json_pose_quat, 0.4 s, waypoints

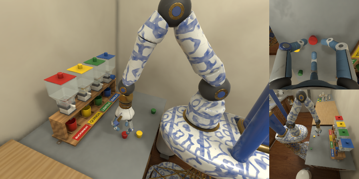R 402 93 68, 0 0 -100, 86 -51 0, 44, tips 0 -30 147, 26 15 147, -26 15 146. Base. Camera 209 567 609, 27 -82 -51, -93 -35 7
{"arm": {"position": [0.402, 0.093, 0.068], "rotation": [0.002, 0.868, 0.497, 0.001], "gripper": 0.044, "thumb": [0.000, -0.030, 0.147], "index": [0.026, 0.015, 0.147], "middle": [-0.026, 0.015, 0.146]}, "base": [0.000, 0.000, 0.000]}

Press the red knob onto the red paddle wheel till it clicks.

{"arm": {"position": [0.398, 0.090, 0.057], "rotation": [0.002, 0.868, 0.496, 0.002], "gripper": 0.046, "thumb": [0.000, -0.031, 0.147], "index": [0.027, 0.016, 0.147], "middle": [-0.027, 0.016, 0.146]}}
